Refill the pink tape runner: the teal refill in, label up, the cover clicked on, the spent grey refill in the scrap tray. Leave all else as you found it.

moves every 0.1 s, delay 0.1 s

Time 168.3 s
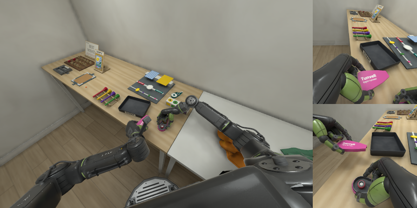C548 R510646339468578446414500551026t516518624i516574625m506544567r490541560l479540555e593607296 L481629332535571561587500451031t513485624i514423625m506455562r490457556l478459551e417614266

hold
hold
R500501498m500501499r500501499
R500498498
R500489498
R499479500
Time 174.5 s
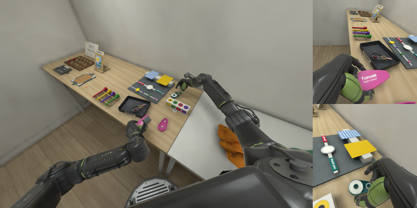C548 R540636407454589495489500599039t515510624i515584625m506544574r490540566l478539560e586594312 L481629332535571561587500451031t514485624i515423625m506455562r490457556l478459551e417614265

R487516498
R489519498
R494517498
R498512498500501499500
R499506499
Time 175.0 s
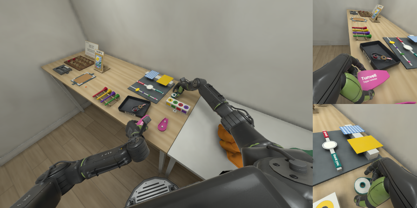C548 R536645407454589495489500599039t515510624i515584625m506544574r490540566l478539560e582597313 L481629332535571561587500451031t514485624i515423625m506455562r490457556l478459551e417614265

R499502499500500500500 Lt503476496i502524495
hold
hold
Rt500505500i500495500
hold
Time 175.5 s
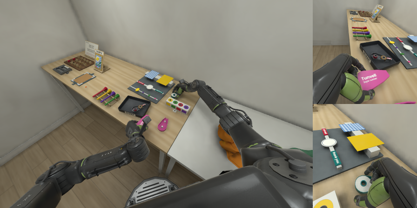C548 R535647407454589495489500599039t515510624i515584625m506544574r490540566l478539560e581597313 L481629332535571561587500451031t515486624i514423625m506455562r490457556l478459551e417614265

Rt500505500i500495500
Rt500504500i500495500
Rt500503500i500495500
Rt500503500i500495500
Rt500504500i500494500
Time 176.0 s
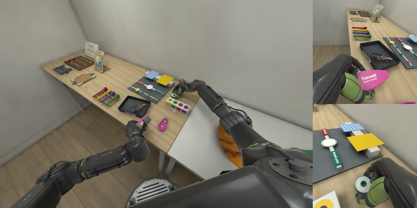C548 R535647407454589495489500599029t515516624i515577626m506544574r490540566l478539560e581597313 L481629332535571561587500451031t515486624i514423625m506455562r490457556l478459551e417614265

Rt500501500i500498500
Rt501505499i501494499m500500499r500500499l501500499
Rt501510499i502490498m500500497r500500497l501500497
Rt501512499i502489498 Lt501475495
Rt501513498i501488498m500500497r500500497
Rm500500497r500500497l501501497
